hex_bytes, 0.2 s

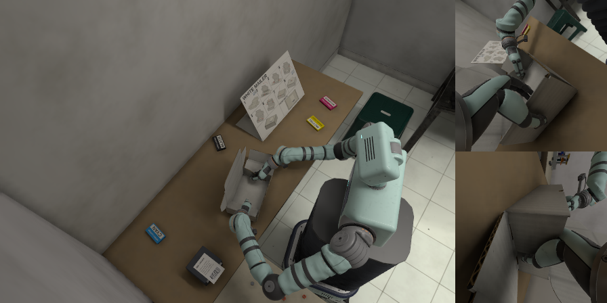R 39 1516 767, -68 68 26, -42 -8 -90, 0, tips 14 35 104, 18 45 105, 4 46 105. L -11 1495 567, -16 97 17, -37 10 -92, 46, tips 13 -10 104, 17 -69 105, 4 -68 105. Base. Camera 1542, -5 86 52, 100 6 0

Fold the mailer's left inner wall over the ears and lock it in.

800800800800800800FFF7F68187F67F77F07EB80080080080780C81482473B81A85A7FF7D38008067F380080082F800800800800
